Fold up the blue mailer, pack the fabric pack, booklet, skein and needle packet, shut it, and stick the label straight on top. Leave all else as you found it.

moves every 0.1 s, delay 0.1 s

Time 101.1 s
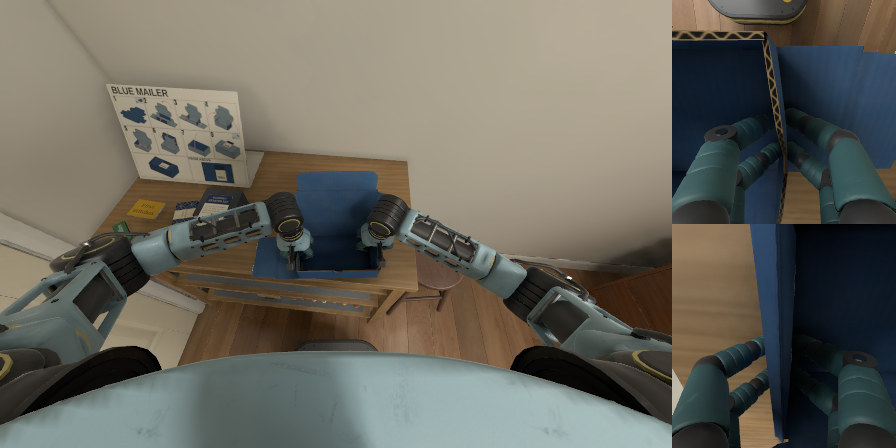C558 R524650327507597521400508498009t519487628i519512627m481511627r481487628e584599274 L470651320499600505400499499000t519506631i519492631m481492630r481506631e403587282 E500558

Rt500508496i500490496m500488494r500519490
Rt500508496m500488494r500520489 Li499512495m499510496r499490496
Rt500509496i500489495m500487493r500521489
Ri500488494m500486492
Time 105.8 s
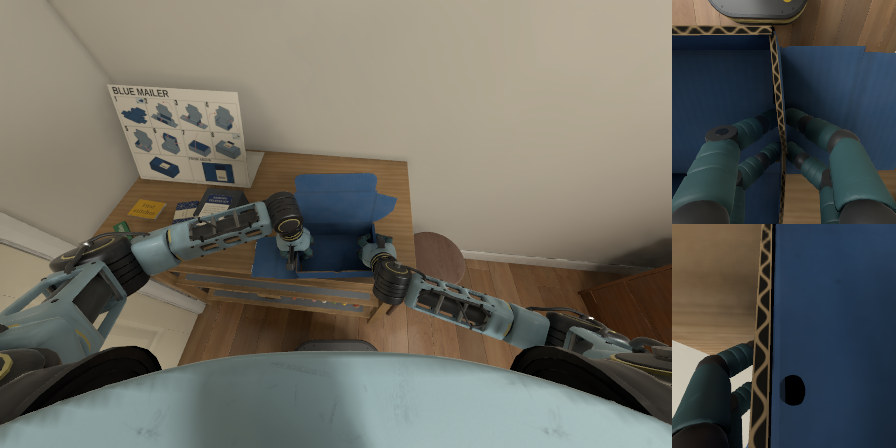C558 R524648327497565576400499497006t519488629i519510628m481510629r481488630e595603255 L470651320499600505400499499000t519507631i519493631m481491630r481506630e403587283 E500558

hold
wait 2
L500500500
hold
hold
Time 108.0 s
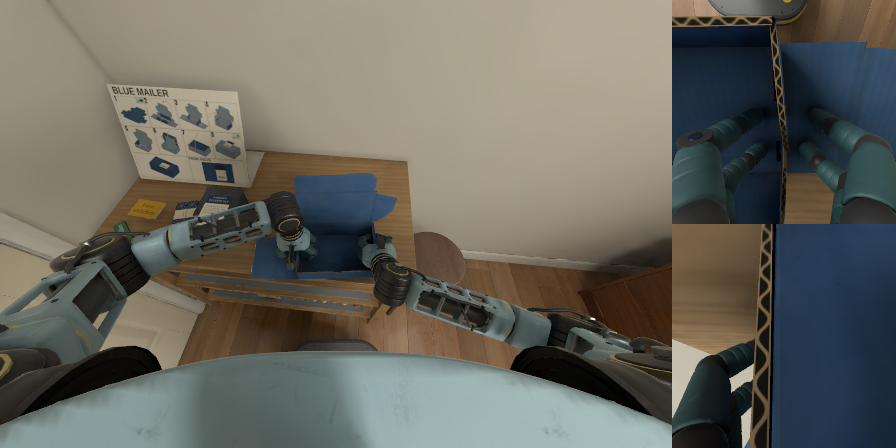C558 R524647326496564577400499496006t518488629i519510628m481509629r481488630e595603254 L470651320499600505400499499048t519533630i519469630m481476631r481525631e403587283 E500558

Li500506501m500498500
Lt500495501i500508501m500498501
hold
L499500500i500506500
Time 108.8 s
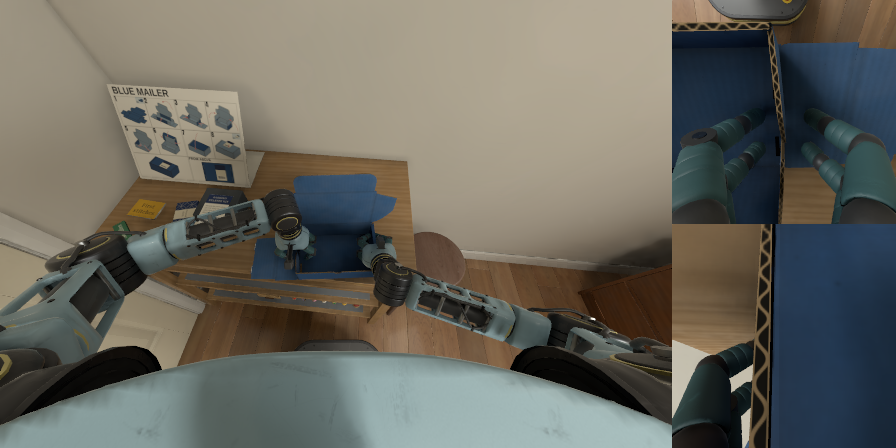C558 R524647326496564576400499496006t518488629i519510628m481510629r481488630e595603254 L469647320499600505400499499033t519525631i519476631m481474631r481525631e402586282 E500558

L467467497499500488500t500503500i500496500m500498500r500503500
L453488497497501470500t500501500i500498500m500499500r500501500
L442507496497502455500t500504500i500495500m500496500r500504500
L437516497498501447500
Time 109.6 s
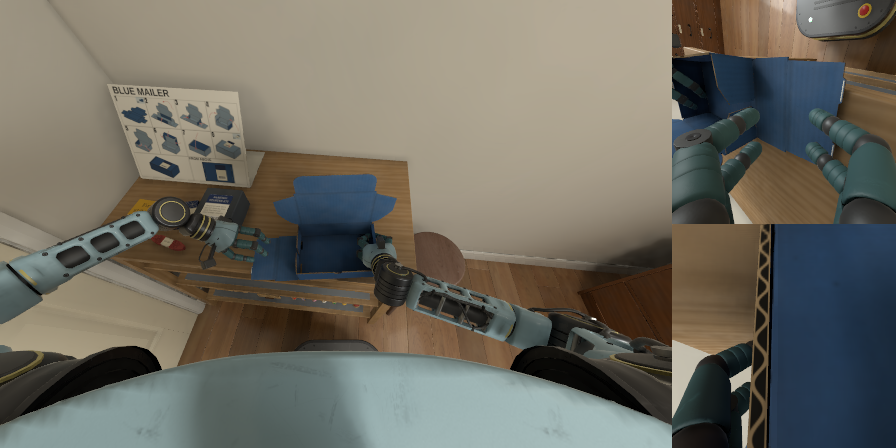C558 R524647327496564577400499495006t518488629i519510628m481510629r481488629e596603254 L441642317569572498428569498044t519530631i519470631m481470631r481530631e375571254 E500558

hold
hold
hold
L501501500500500500500
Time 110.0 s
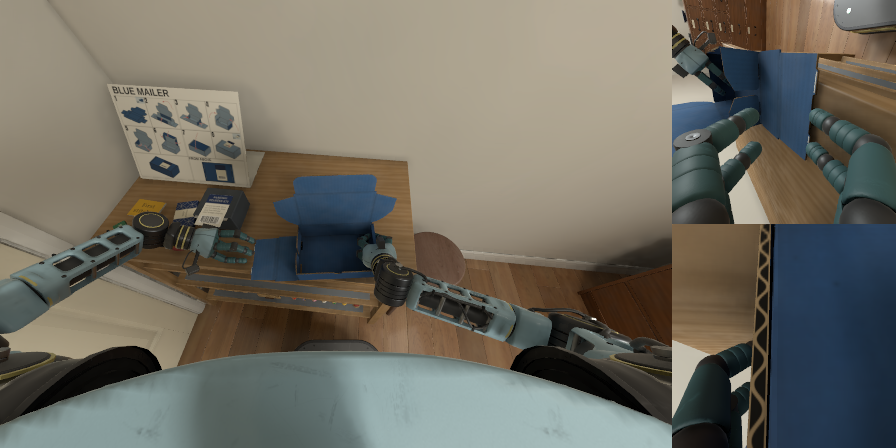C558 R524647326496564577400499495006t518488629i519510628m481510629r481488629e596603254 L434644318584555502445584499044t519530631i519470631m481470631r481530631e377575252 E500558

hold
L501501499
L504505495500499500500
L507509492500498500500
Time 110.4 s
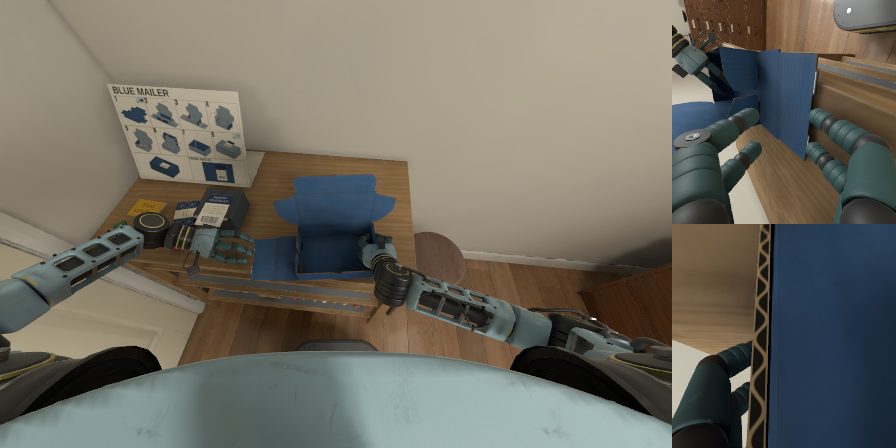C558 R524647326496564577400499495006t518488629i519510628m481510629r481488629e596603254 L434645318584555502445584499044t519530631i519470631m481470631r481530631e377575252 E500558

L509508493
L510504497
L510501499
L510500500
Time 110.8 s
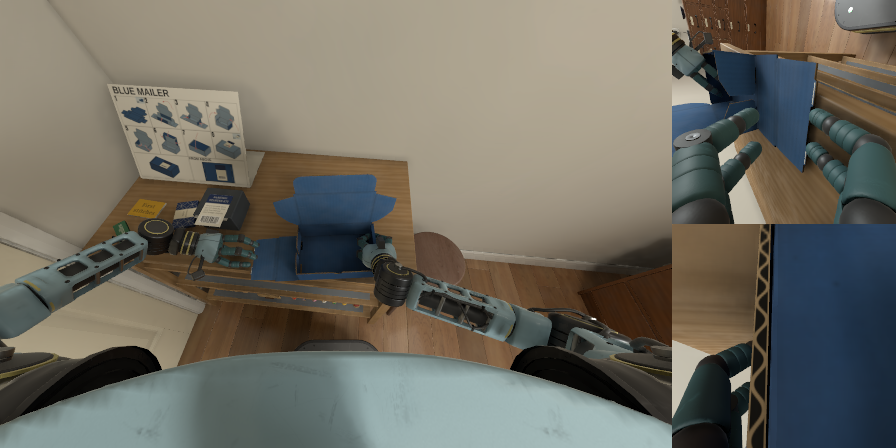C558 R524647326496564577400499495006t518488629i519510628m481510629r481488629e596603254 L437647316584555503445584498044t519530631i519470631m481470631r481530631e377576252 E500558

L508496500
L507492500
L507488500
L508485500
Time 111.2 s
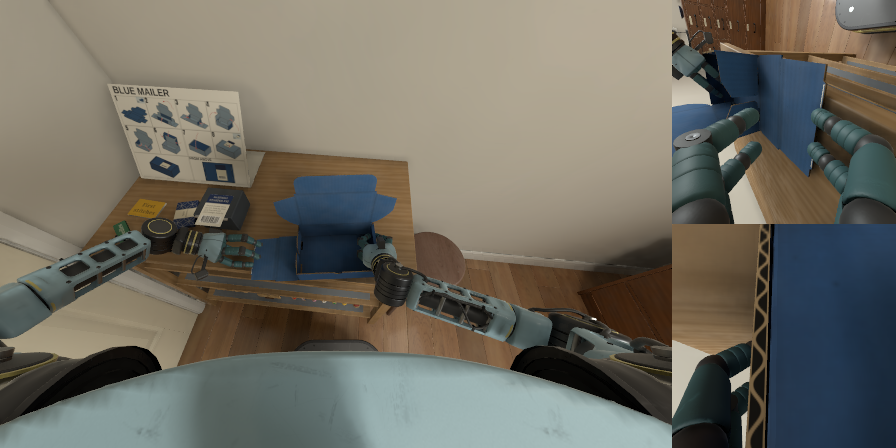C558 R524647326496564577400500495006t518488629i519510628m481510629r481488629e596602254 L439646316583555503445583498047t519533631i519470631m481470631r481533631e376575251 E500558

L509483500t500496500i500505500m500505499r500495500
L511482500t500493499i500510499m500511498r500490499
L514482501t500490498i500514497m500514496r500485497
L517482501t500492499i500509498m500509498r500488498
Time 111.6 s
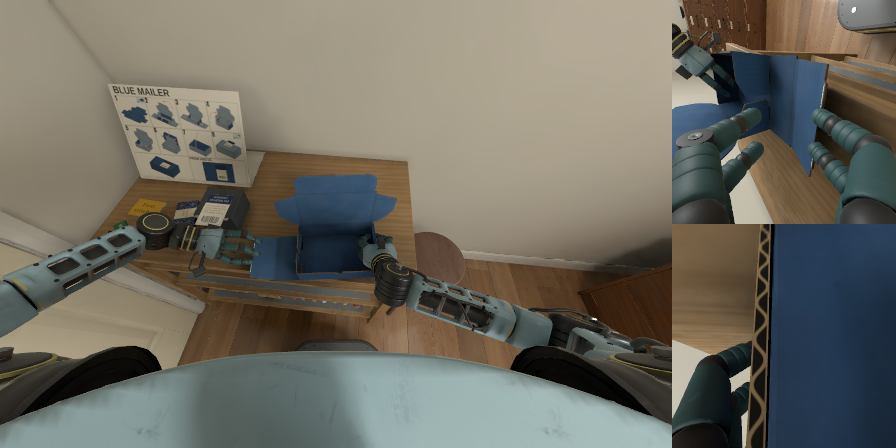C558 R524647326496564577400500495006t518488629i519510628m481510629r481488629e596602254 L441640316583556504444583498038t519530631i519476631m481476630r481529631e375572251 E500558

L519484501t500498500i500501500m500501500r500496500
L520486501t500503501i500495501m500496501r500502501e499495504
L520489501t500505501i500493501m500494502r500505501e500498504
L516491501t500506501i500494501m500494501r500505501
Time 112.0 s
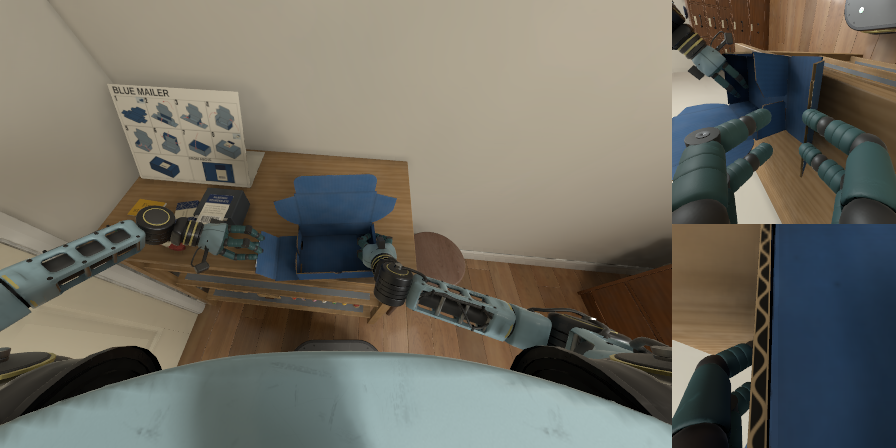C558 R524647326496564577400500496006t518488629i519510628m481510629r481488629e596603254 L446634317583555503445583498030t519525630i519479630m481480629r481524630e374570252 E500558

L497492500i500495501m500495501r500505501
L476496499t500505501m500496501
L462510498i500497501r500503501
L462525498t500498500i500501500m500501500r500499500
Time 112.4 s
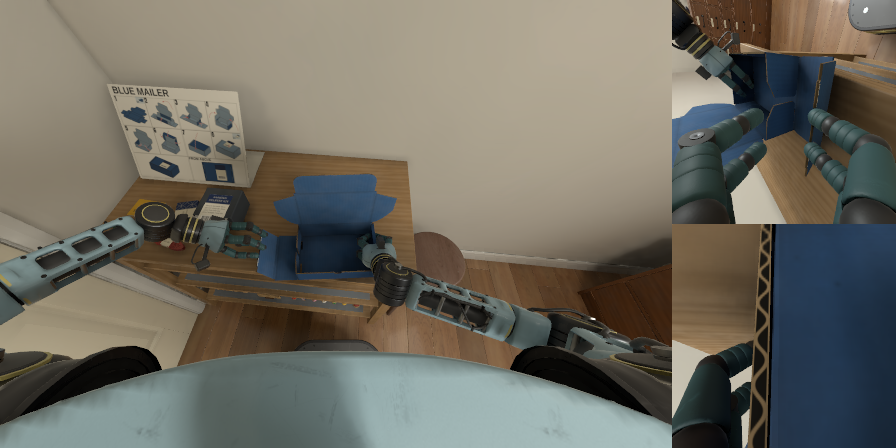C558 R524647326496564576400499496006t518488629i519510628m481510629r481488629e596603254 L445632317583555503445583498040t519530631i519474631m481475630r481529631e373568251 E500558

L475535499t500499500i500496500m500496500r500501500
L491537500t500500501i500497500
L505529500500500500500t500501500
L514518500500500499500
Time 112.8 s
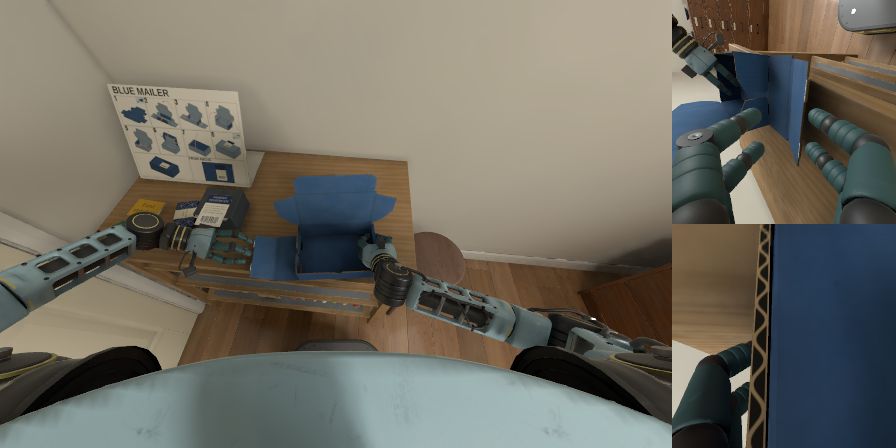C558 R524647326496564576400499495006t518488629i519510628m481510629r481488629e596603254 L435643316584554503446584498043t519530631i519471631m481471631r481530631e376574251 E500558

L520508500
L521501501
L518492501500499498500
L514482500500500496500
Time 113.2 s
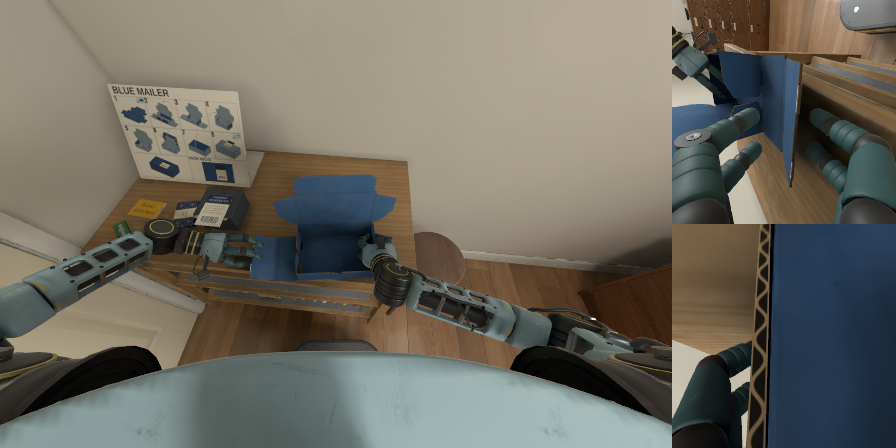C558 R524647326496564576400499495006t518488629i519510628m481510629r481488629e596603254 L441646316585553503447585498044t519530631i519470631m481470631r481530631e377577252 E500558

L511471500501500494500
L514463500501500492500e494486498
L521458501500500491500
L529457501500500491500
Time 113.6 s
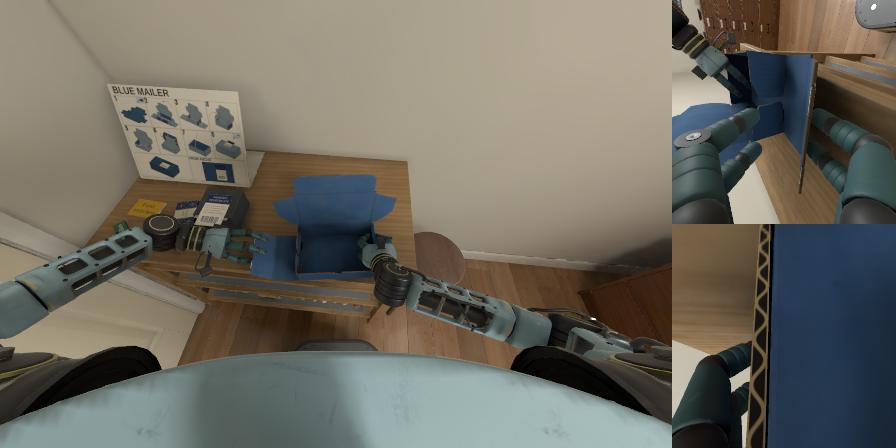C558 R524647326496564576400499495006t518488629i519510628m481510629r481488629e596603254 L445638317588548504452588498045t519531631i519470631m481470631r481530631e376574251 E500558

L537460502500500492500
L545467502500500494500
L555476502500500498500
L560485503500500502500
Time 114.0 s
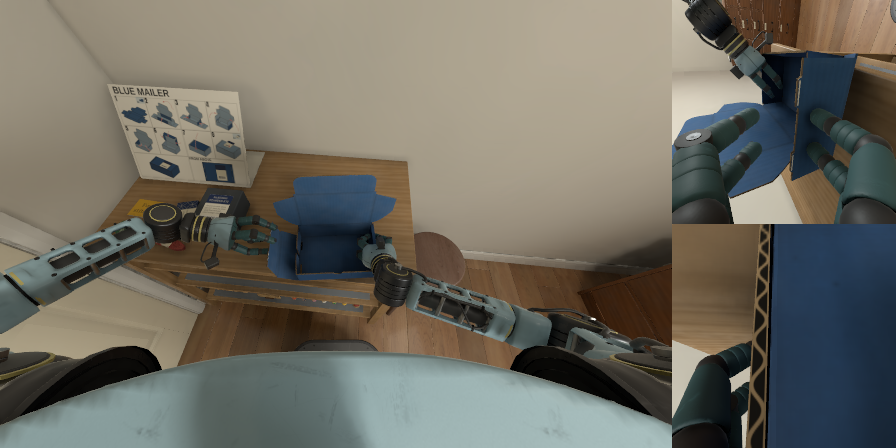C558 R524648326496564577400499495006t518488629i519510628m481510629r481488629e596603254 L460623317592540504460592498045t519531631i519470631m481470631r481531631e376573253 E500558

L557497503500500506500e514515525
L549506502500500509500r500500501
L537514502500500511500
L523513501500500510500
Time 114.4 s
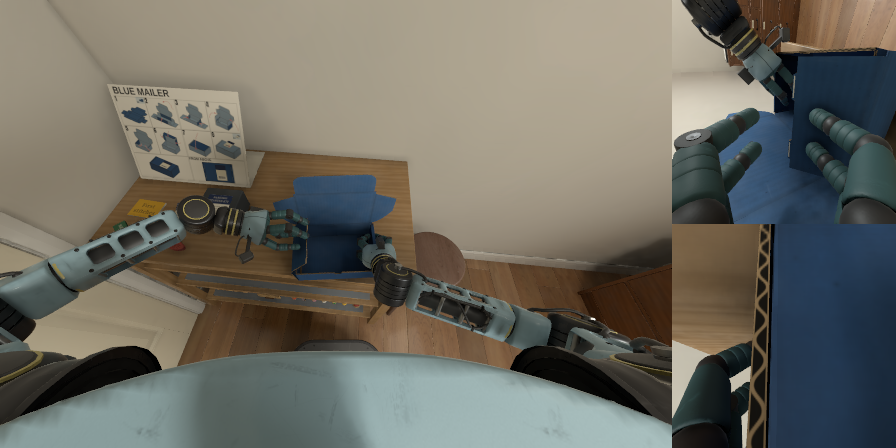C558 R524648326496564576400499495006t518488629i519510628m481510629r481488629e596603254 L478622318588547503454589498044t519531631i519470631m481470631r481530631e381578262 E500558

L500494500500500505500
L477474498500500500500
L456467497500500496500r500502500
L442474497500500494500r500503500
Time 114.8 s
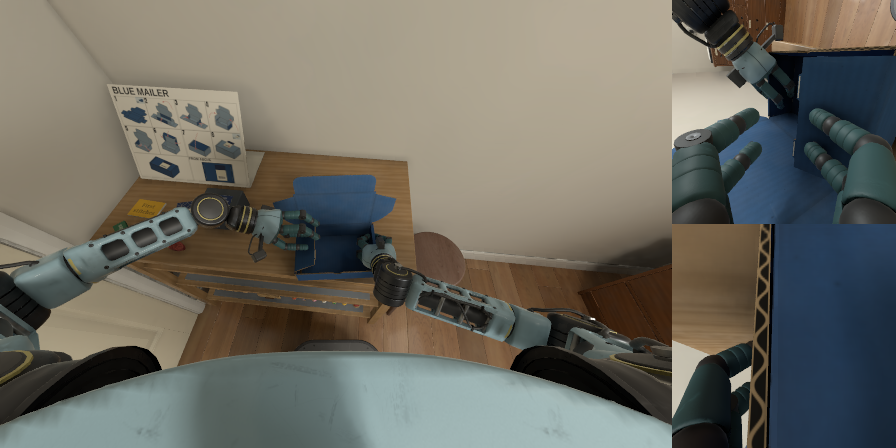C558 R524648326496564576400499496006t518488629i519510628m481510629r481488629e595603254 L477619318586551504449586498044t519531631i519470631m481470631r481529631e378574260 E500558

L434488497500500494500
L429503497500500494500
L430519497500501494500r500499500
L434534499502499495500r500499500
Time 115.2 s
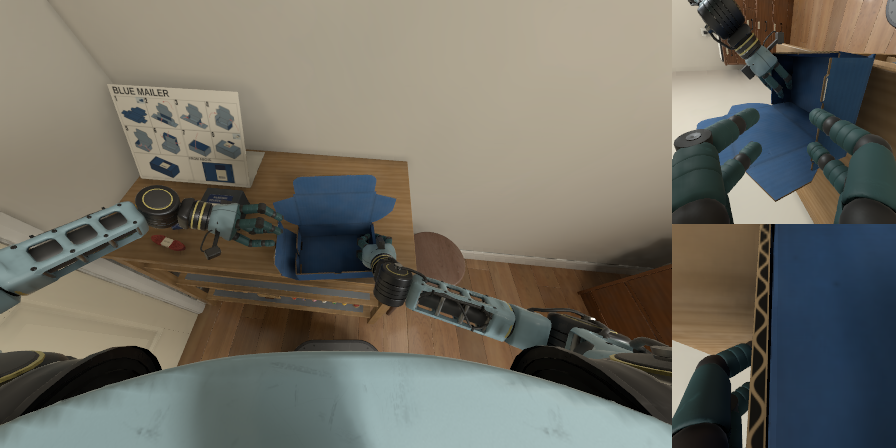C558 R524648326496564576400499496006t518488629i519510628m481510629r481488629e596603254 L457615317588547504454589497044t519531631i519470631m481470631r481532631e373566252 E500558

L446548506505491496500
L459556513508483498500e503514496
L476553515509481499500
L489543513507484501500
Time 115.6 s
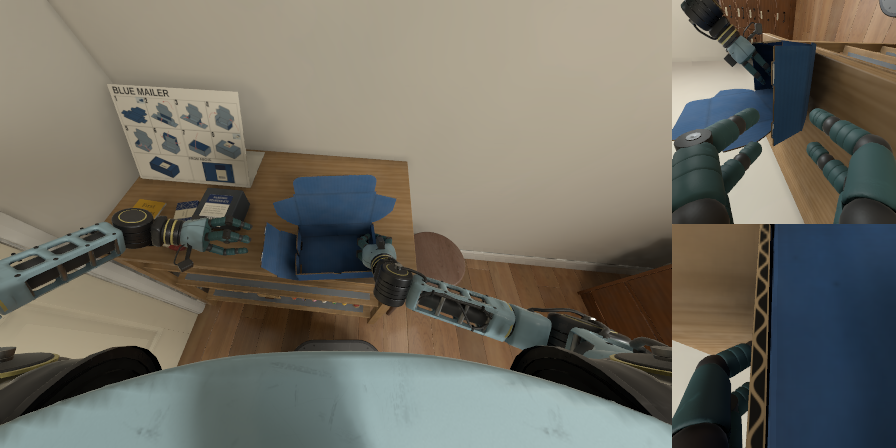C558 R524648326496564576400499495006t518488629i519510628m481510629r481488629e596603254 L436631320590540517459591498044t519531631i519470631m481470631r481531631e373568248 E500558

L497526508504490501500
L499512504
L500503501501498501500
hold
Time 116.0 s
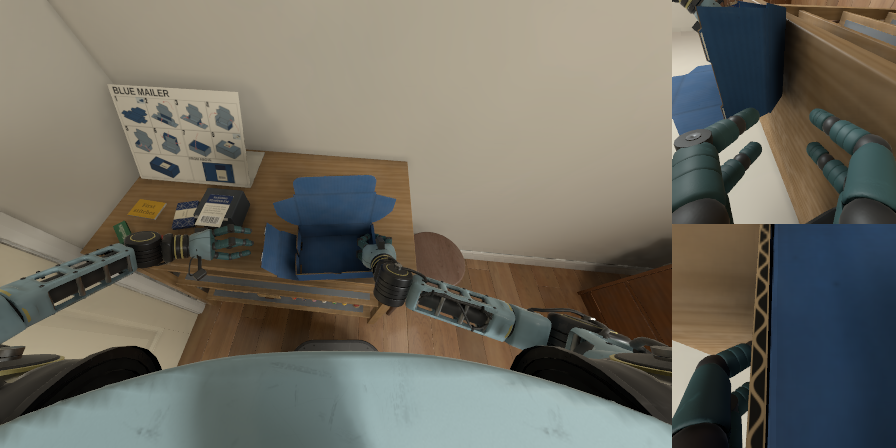C558 R524648326496564576400499495006t518488629i519510628m481510629r481488629e596603254 L434640323587539529459591498044t519531631i519470631m481470631r481531631e374572248 E500558

hold
L519504499500499500500e503511495
L538506498e507521493
L553494499500499496500e509525491
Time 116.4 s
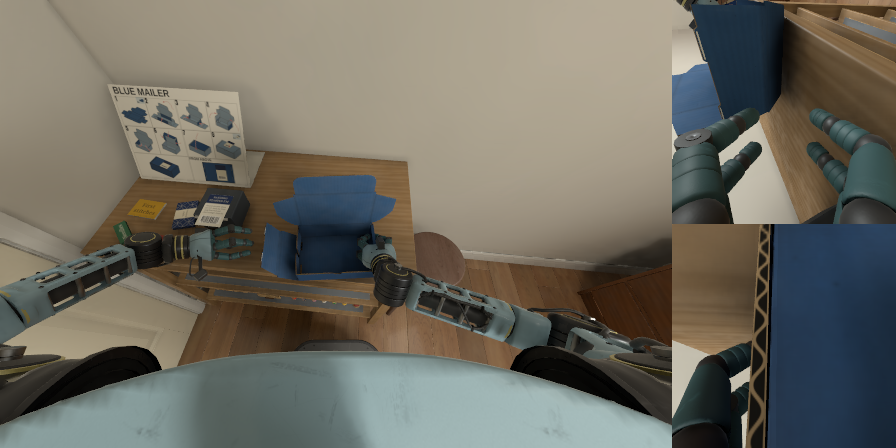C558 R524648326496564576400499495006t518488629i519510628m481510629r481488629e596603254 L436641323587540529459591498044t519531631i519470631m481470631r481531631e375573247 E500558

L555478501501499494500e509521492
L554472502501499497500
L552477502500500503500t500505500i500494500m500495500r500505500
L546487502499500514500i500493500
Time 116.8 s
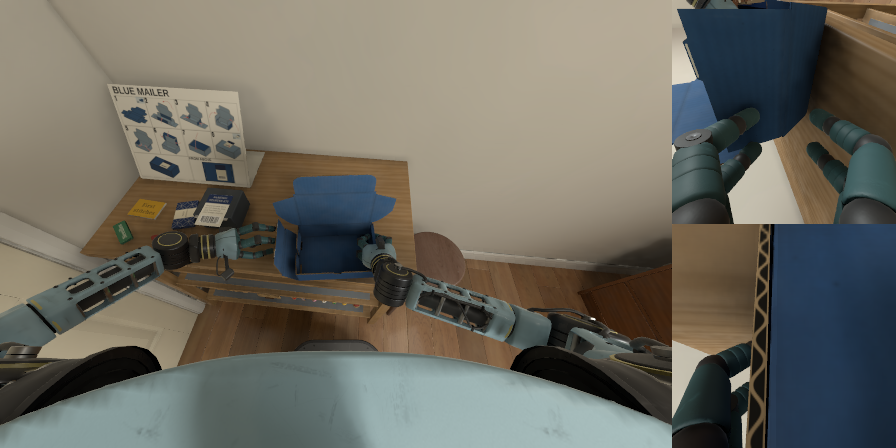C558 R524648326496564576400499496006t518488629i519510628m481510629r481488629e596603254 L457635323588536531463593498044t519531631i519470631m481470631r481531631e378580246 E500558

L539495502498500522500i500492500r500504500
L533499501498500528500t500504500i500492500m500495500r500504500
L527505501498501532500i500493500e509492541
L522512502497501538500t500501500i500497500m500499500r500501500e519506543
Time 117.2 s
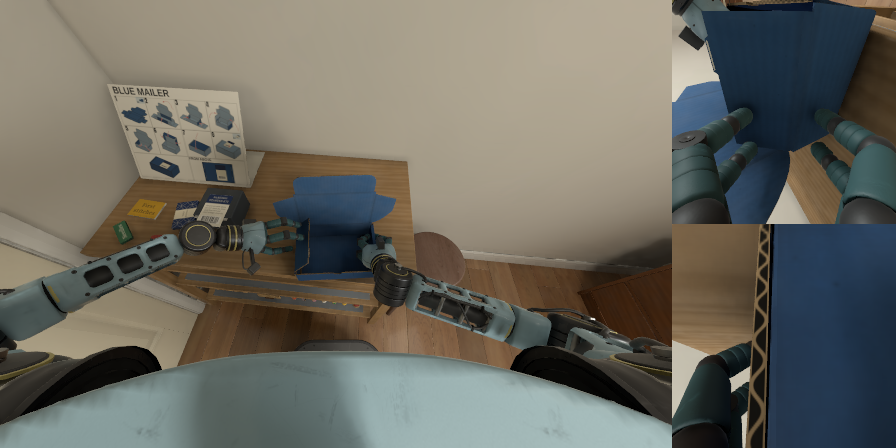C558 R524648326496564576400499496006t518488629i519510628m481510629r481488629e596603254 L471634323576558528440580497059t519537631i519462631m481464631r481536631e378575258 E500558

L515517505497500541500t500499500
L511518505496499540500t500495500i500506500m500507500r500494499
L507518505496499534500t500493500i500510500m500509500r500491499
L503518503496500528500i500510500m500509499r500491499
